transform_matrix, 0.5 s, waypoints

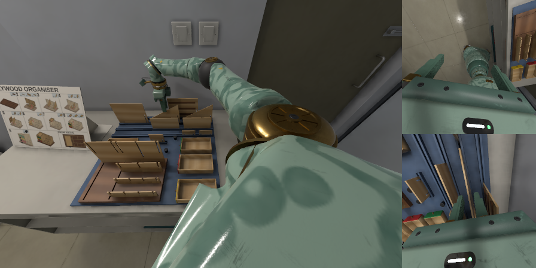R 566 -509 124, 0 0 -100, 49 -87 0, 24. L 402 219 361, 0 0 -100, 0 -100 0, 110. Base. Head -62 46. Camera 109 -71 543, 33 -61 -72, -88 -48 0
right matrix: 0.871 0.491 -0.001 0.566 0.491 -0.871 -0.001 -0.509 -0.002 0.001 -1.000 0.124; gripper: 0.024
left matrix: 1.000 0.000 -0.003 0.402 0.000 -1.000 0.000 0.219 -0.003 0.000 -1.000 0.361; gripper: 0.110
base: 0.000 0.000 0.000
head: -1.075 0.800

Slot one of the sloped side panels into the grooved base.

right matrix: 0.871 0.491 -0.001 0.567 0.491 -0.871 -0.001 -0.507 -0.002 0.000 -1.000 0.084
